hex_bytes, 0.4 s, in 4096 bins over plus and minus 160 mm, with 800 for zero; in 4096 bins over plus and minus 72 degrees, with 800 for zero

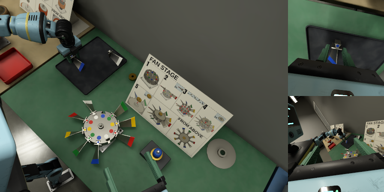R 9 562 82, -44 7 90, 86 31 40, 110. L -298 940 682, 0 100 0, 70 0 72, 40. Base. Camera 1828, 8 89 45, 100 -9 0

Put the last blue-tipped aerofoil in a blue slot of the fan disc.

80080080080080080000080380485F800800800A20800800800
